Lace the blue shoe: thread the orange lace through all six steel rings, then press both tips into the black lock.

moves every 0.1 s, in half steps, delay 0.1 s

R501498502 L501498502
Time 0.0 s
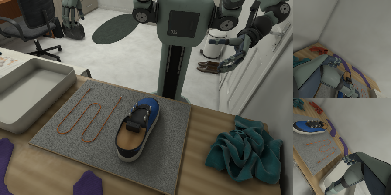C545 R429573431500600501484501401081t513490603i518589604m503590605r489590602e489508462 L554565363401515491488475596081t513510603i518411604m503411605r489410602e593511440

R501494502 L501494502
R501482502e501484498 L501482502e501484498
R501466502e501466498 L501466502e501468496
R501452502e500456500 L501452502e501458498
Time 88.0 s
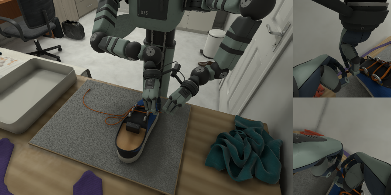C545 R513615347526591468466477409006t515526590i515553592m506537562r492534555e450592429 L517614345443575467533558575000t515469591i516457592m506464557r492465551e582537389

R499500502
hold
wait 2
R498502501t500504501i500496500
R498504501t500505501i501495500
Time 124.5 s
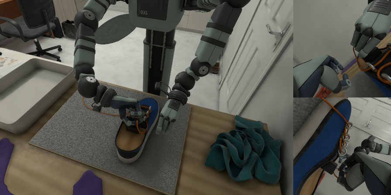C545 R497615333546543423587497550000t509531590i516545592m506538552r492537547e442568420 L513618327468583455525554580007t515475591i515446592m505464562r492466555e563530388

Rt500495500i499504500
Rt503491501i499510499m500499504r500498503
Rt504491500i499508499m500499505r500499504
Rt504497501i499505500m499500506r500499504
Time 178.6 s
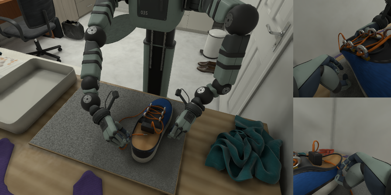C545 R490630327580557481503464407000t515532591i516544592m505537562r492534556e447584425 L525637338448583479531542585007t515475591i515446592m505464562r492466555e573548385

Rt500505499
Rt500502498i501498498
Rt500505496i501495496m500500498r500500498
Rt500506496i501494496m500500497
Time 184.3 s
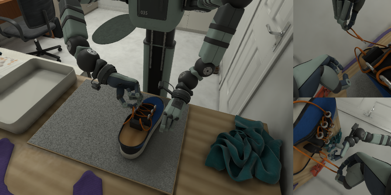C545 R494597335531544416594499534000t515532591i516543592m505537554r492535548e431543423 L516618329467583455526554580007t515474591i515446592m505464562r492466555e564530388

R500502506
R500506508
R500510508
R502512509
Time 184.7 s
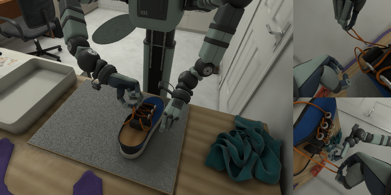C545 R494597335531544416594499534000t515532591i516543592m505537554r492535548e430543423 L516618329467583455526554580007t515474591i515446592m505464562r492466555e564530388

R502510509
R500508506
R500506506
hold
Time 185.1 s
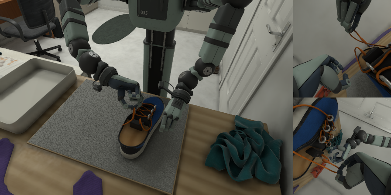C545 R495600336531544416594498534000t515532591i516543592m505537554r492535548e430544423 L516618329467583455526554580007t515474591i515446592m505464562r492466555e564530388

hold
R499498502
hold
hold
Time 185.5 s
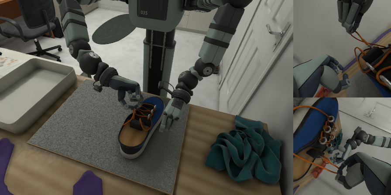C545 R495600337531544416594499534000t515532591i516543592m505537554r492535548e430545423 L516618329467583455526554580007t515474591i515446592m505464562r492466555e564530388

hold
hold
hold
hold
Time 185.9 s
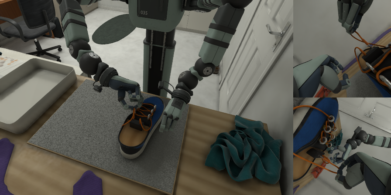C545 R495601336531544416594499534000t515532591i516543592m505537554r492535548e430545423 L516618329467583455526554580007t515474591i515446592m505464562r492466555e564530388

hold
hold
hold
R497498503
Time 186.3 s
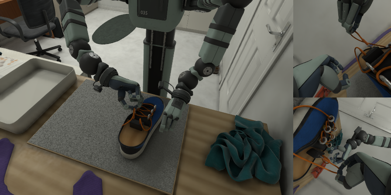C545 R495601336531544416594499534000t515532591i516543592m505537554r492535548e430545423 L516618329467583455526554580007t515474591i515446592m505464562r492466555e564530388

R497500503
R499502504
R499504502
R499504502
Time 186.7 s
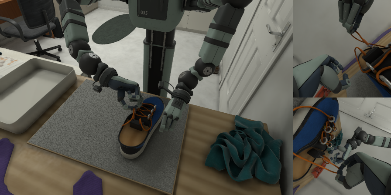C545 R494601337531544416594499534000t515532591i516543592m505537554r492535548e430545423 L516618329467583455526554580007t515474591i515446592m505464562r492466555e564530388

R499504504
R499506504
R499506504
R501506502
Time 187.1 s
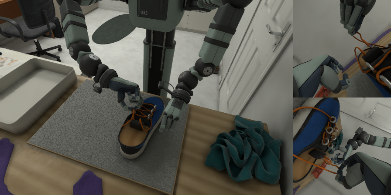C545 R494602336531544416594499534000t515532591i516543592m505537554r492535548e430546423 L516618329467583455526554580007t515474591i515446592m505464562r492466555e564530388

hold
R499500504
hold
hold
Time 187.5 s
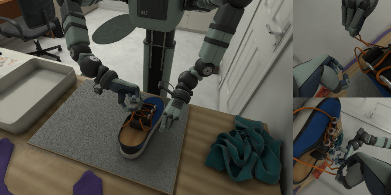C545 R495603337532544416594498534000t515532591i516543592m505537554r492535548e431547423 L516618329467583455526554580007t515474591i515446592m505464562r492466555e564530388

hold
hold
hold
R499494502 L497490503506500508500
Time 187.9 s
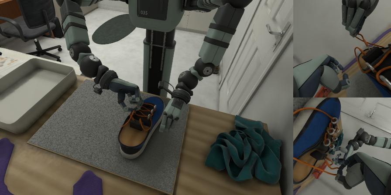C545 R494603337531544416594498534000t515532591i516543592m505537554r492535548e430547423 L516618329467583455526554580007t515474591i515446592m505464562r492466555e564530388

R499490502 L492482506513500520500
R501488502 L490472508519500530500
R501486504 L488470507521500537500
R501480504 L486466507523502539500
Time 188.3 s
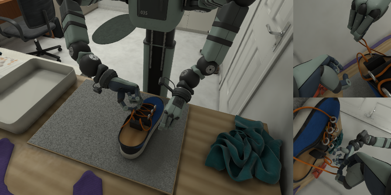C545 R494602336531544416594499534000t515532591i516543592m505537554r492535548e430546423 L514615330456581462519550585007t515474591i515446592m505464562r492466555e568528389

R499476504 L486466507525502540500
R499470502 L486468507525502540500
R499466502 L485470509525500540500
R499464504 L483474510525500540500
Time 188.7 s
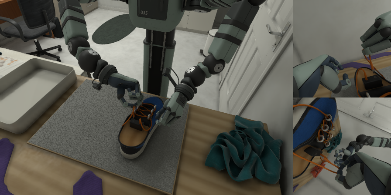C545 R494597336531544416594499534000t515532591i516543592m505537554r492535548e430542424 L510608332433570476506538592007t515474591i515446592m505464562r492466555e576528390

R501468504 L480480511525502538500
R499474502 L478488515525502540500
R499482502 L475492518525500540500
R499488502 L472496520523500539500
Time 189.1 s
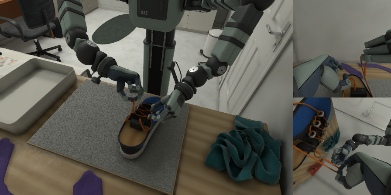C545 R495591336532544416594499535000t515532591i516543592m505537554r492535548e430538425 L505603334415551488498520598007t515474591i515446592m505464562r492466555e581532390

R499492504 L470498519521500537500
L465502516517500529500
L460502510511502520500
L469500506506502510500
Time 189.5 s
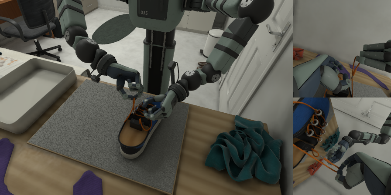C545 R495589336531544416594499534000t515532591i516543592m505537554r492535548e430537425 L498602337404529494495503600007t515474591i515446592m505464562r492466555e581540388

L484500504
hold
L499498504
hold
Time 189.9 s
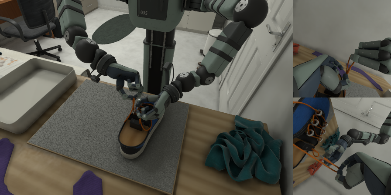C545 R495589336531544416594499534000t515532591i516543592m505537554r492535548e430537425 L494602338403524495495500600007t515474591i515446592m505464562r492466555e578542387

hold
hold
hold
L493500502
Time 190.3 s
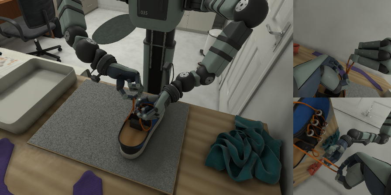C545 R495589336531544416594499534000t515532591i516543592m505537554r492535548e430537425 L494602338403525495495500600007t515474591i515446592m505464562r492466555e578542387

L489500501
L487500503
L487498503
L491498502
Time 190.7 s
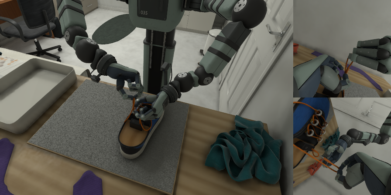C545 R495589336531544416594499534000t515532591i516543592m505537554r492535548e430537425 L492602338403525495495500600007t515474591i515446592m505464562r492466555e577543387

L496498501
hold
hold
hold
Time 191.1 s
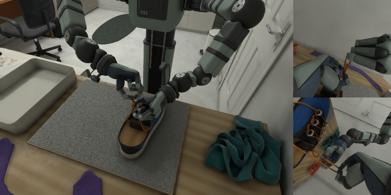C545 R495589336531544416594499534000t515532591i516543592m505537554r492535548e430537425 L491602338403525495495500600007t515474591i515446592m505464562r492466555e576543386

Li500502500
Lt500496499i501505500
hold
Li501505500
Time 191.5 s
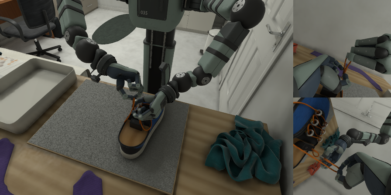C545 R495589336531544416594499534000t515532591i516543592m505537554r492535548e430537425 L491602338403525495495500600006t515474591i515448592m505464562r492466555e576543386

Lt499497500i500505500
Li500505500
Lt500498500i501505499
Lt500501500i500501500
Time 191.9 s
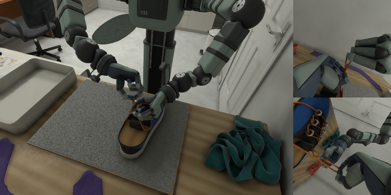C545 R495589336531544416594499534000t515532591i516543592m505537554r492535548e430537425 L491602338403525495495500600000t515470590i515453592m505464562r492466555e576543386

Lt501499499i501503498m500500499r500500499
Lt500497498m500500497r500500497
Li501503497
Lt500496498i500504498m500500497
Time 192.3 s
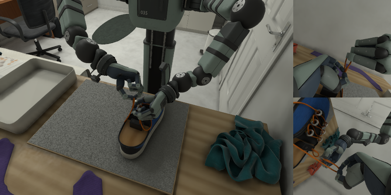C545 R495589336531544416594499534000t515532591i516543592m505537554r492535548e430537425 L491602338403525495495500600000t515470590i516456592m505464561r492466554e576543386

Lm500500497r500500498
Lr500500498
Lm500500497r500500498
Lr500500498
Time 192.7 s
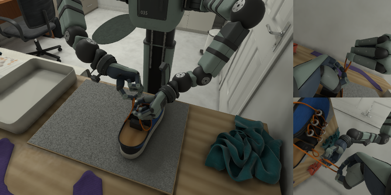C545 R495589336531544416594499534000t515532591i516543592m505537554r492535548e430537425 L491602338403525495495500600000t514470590i516456592m506463557r492466551e576543386

hold
Lm500499498r500499498
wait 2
Rt500505497i501495497
Rt500501498i500501498m500500502r500500503
Rt500496499i499507499m500500506r500498505
Rt500494499i499510499m500500505r500499507
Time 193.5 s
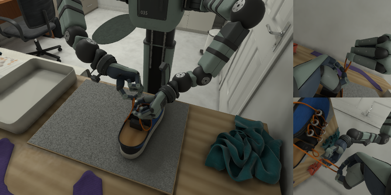C545 R495589336531544416594499534000t515532591i516544592m505537554r492535549e430537425 L491602338403525495495500600000t514470590i516456592m506462554r492465548e576543386

Rt500493500i499509500m500500503
Rm500500502
Rt500498500i500501500m500500502
Rm500500503
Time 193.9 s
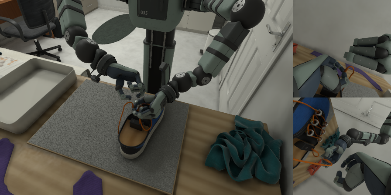C545 R495589336531544416594499534007t515526590i515554591m505537559r492534555e430537425 L491602338403525495495500600000t514470590i516456592m506462554r492465548e576543386

hold
hold
R498500508501500498500
R496502515501502496500
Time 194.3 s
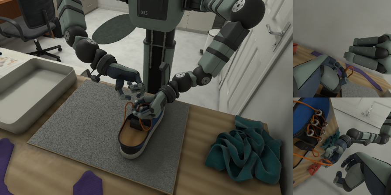C545 R495589336531544416594499534007t515525590i515553591m505537562r492534555e430537425 L491602338403525495495500600000t514470590i516456592m506462554r492465548e576543386

R493510521501504488500
R493518521503504480500e471542507 L499498504
R494524517505506474500
R495526511507508473500
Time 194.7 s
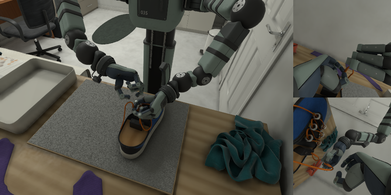C545 R494592340533543416594490532007t515525590i515553591m505537562r492534555e425540427 L491602338403525495495500600000t514470590i516456592m506462554r492465548e576543386

R498522506506506477500
R500514500502504484500
R502508501501502490500
R500502500
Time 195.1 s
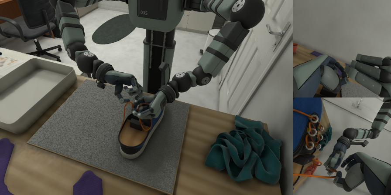C545 R493596340536541416592473527007t515525590i515553591m505537562r492534555e422550427 L491602338403525495495500600000t514470590i516456592m506462554r492465548e576543386

hold
hold
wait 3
R502498499
R504498493
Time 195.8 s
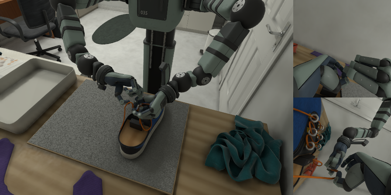C545 R493597340537540416592471527007t515525590i515553591m505537562r492534555e423551427 L491602338403525495495500600000t514470590i516456592m506462554r492465548e576543386

R504498491
R504498493
R503498497
hold
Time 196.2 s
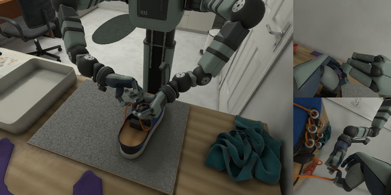C545 R494597338537540416592471527007t515525590i515553591m505537562r492534555e424552426 L491602338403525495495500600000t514470590i516456592m506462554r492465548e576543386

R499498502
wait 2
Rt500501500i500499500
Rt500504500i500496500
hold
Ri501495500
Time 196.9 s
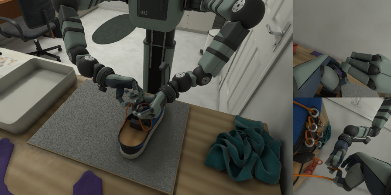C545 R494597337537540416592471527004t515527590i515551591m505537562r492534555e425552426 L491602338403525495495500600000t514470590i516456592m506462554r492465548e576543386

Rt500502500i501495500
Rt500502500
Rt500503500i500495500
Rt500503500i500496500
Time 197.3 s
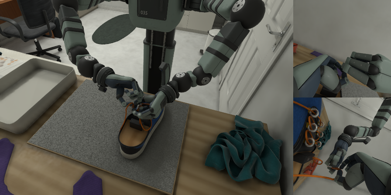C545 R494597337537540416592471527000t515530590i516546592m505537562r492534555e425552426 L491602338403525495495500600000t514470590i516456592m506462554r492465548e576543386

Rt500504500i501496499
Rt500499500i501495499
hold
Rt500501499i500499499
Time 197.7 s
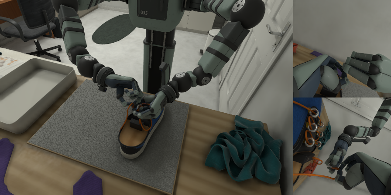C545 R494597337537540416592471527000t515530591i516543592m505537562r492534555e425552426 L491603338403525495495500600000t514470590i516456592m506462554r492465548e576543386

Rt500507497i500497497m500500499r500500499
Rm500500497r500500497
Ri501496498
Rm500500497
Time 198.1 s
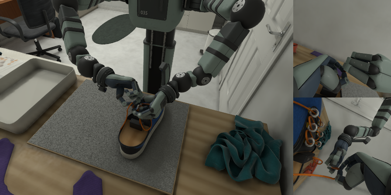C545 R494597337537540416592471527000t515531590i516543591m506537560r492534554e425552426 L491602338403525495495500600000t514470590i516456592m506462554r492465548e576543386

Rm500500497r500500498
Rr500500498
Rm500500498
Rr500501498
hold
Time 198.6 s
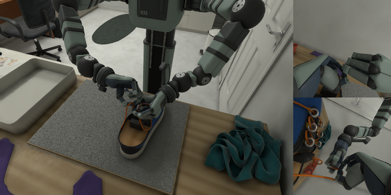C545 R494597337537540416592471527000t515531590i517543592m506537557r492535550e425552426 L491602338403525495495500600000t514470590i516456592m506462554r492465548e576543386

hold
Lt500498499i500502499
Rr500500501 Lt501500500i500501500
Lt500501500i500499500
Lt500501500
Rm500500501 Lt500501500i500498500
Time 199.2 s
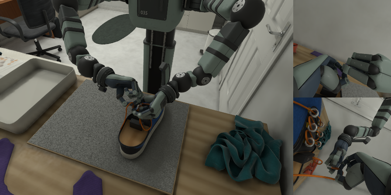C545 R494597337537540416592471527000t515531590i517543592m506537556r492535550e425552426 L491602338403525495495500600000t514471590i516456592m506462554r492465548e576543386

Lt500501500
Lt500505500i499495500
Lt500507500i499493500m500501504r500501503
Lt500505500m500501506r500501505
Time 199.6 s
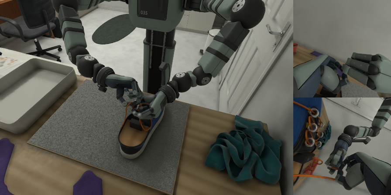C545 R494597337537540416592471527000t515531590i517543592m505537557r492535551e425552426 L491602338403525495495500600002t514472590i516453592m506462554r492465548e576543386

Lt500501501m500501506
Lm500500505r500500504
Lt501498500r500500503
hold
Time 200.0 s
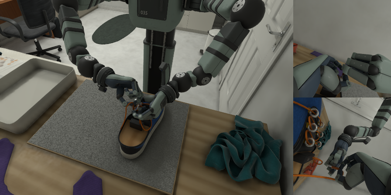C545 R494597337537540416592471527000t515531590i517543592m505537557r492535551e425552426 L491602338403525495495500600009t514477591i515447592m506464560r492466553e576543386

Rr500499501
L505498503t500499500
L514498504
Rm500500501 L529496501497500495500
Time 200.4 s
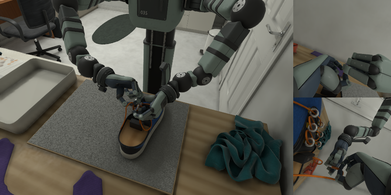C545 R494597337537540416592471527000t515531590i517543592m505537557r492534551e425552426 L492602338403525495495500600007t515475591i515447592m506464562r492466555e576543386

L546496498493500488500
L551498493485500478500e530484510
R501504502 L541502486478502467500e514476508
R499510504 L531504483473502462500
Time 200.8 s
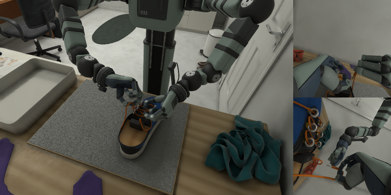C545 R494597337537540416592471527000t515531590i517543592m505537558r492534552e425552426 L501603336407536493496509600007t515475591i515447592m506464562r492466555e582540388

R497516503 L525506484473502460500
R495518503 L522508485473502460500
R499522504 L522512487471502459500
R499522504 L519516492471502459500
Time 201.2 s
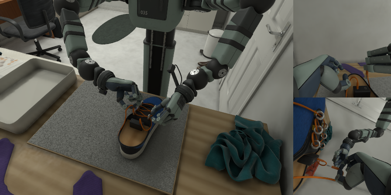C545 R494601337537540416592471527000t515531590i517543592m505537558r492534552e425555425 L507605332421560485503529596007t515475591i515447592m506464562r492466555e581533389

R499522504 L516520496473502460500
R497518503 L516526496473502460500
R499514504 L515528498471502459500
R499508504 L513530499473502460500
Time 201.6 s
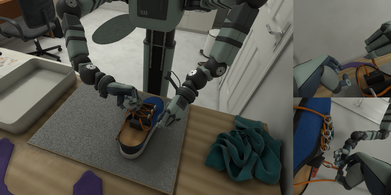C545 R494605338537540416592471527000t515531590i517543592m505537558r492534552e426558425 L512611330442576472517545588007t515475591i515447592m506464562r492466555e575530389

R499504504 L513530499473502460500
L510524501478500467500
L506514502487500480500
R501498502 L501506502494500490500
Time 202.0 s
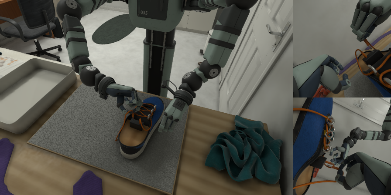C545 R494606338537540416592471527000t515531590i517543592m505537558r492534552e427559425 L515617329461583460530553580007t515475591i515447592m506464562r492466555e568530388

hold
hold
hold
R499502502
R499506502
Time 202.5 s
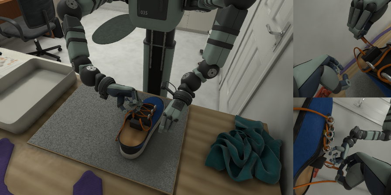C545 R494606337537540416592471527000t515531590i517543592m505537558r492534552e427559425 L515618329464583458532553578007t515475591i515447592m506464562r492466555e567530388

R499506502
R499504502
R499504502
R499504504
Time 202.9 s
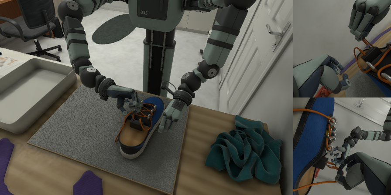C545 R494608337537540416592471527000t515531590i517543592m505537558r492534552e428561425 L515618329464583458532553578007t515475591i515447592m506464562r492466555e567530388

R499504504
R499504504
hold
hold
